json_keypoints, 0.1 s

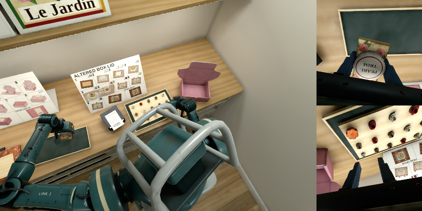R 377 -248 135, 58 11 -81, 1 99 14, 40. L 455 391 112, 0 1 -100, 35 94 1, 57. Base. Camera 59 90 1063, 32 -25 -91, -43 -90 9
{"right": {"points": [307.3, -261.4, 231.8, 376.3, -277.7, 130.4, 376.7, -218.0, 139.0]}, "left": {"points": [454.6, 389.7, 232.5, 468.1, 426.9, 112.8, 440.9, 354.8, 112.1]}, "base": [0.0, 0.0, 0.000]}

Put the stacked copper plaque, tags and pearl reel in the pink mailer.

{"right": {"points": [307.5, -261.5, 231.7, 376.5, -277.8, 130.2, 376.9, -218.1, 138.9]}, "left": {"points": [455.5, 338.4, 236.4, 466.3, 371.7, 116.5, 444.7, 305.9, 116.3]}, "base": [0.1, 0.0, 0.000]}
